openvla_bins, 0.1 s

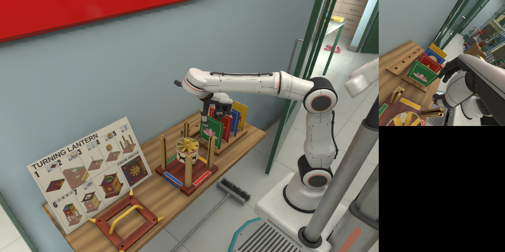R 103 -28 1182, 1 78 63, 68 -47 56, 54, tips 22 29 177, 34 106 179, 9 101 178, -14 57 94, -30 55 84. Base. Camera 948, 3 -79 -61

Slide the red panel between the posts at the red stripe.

130 123 133 128 128 129 65 128 131 128 128 125 128 128 128 128 128 128 128 128 128 128 128 128 128
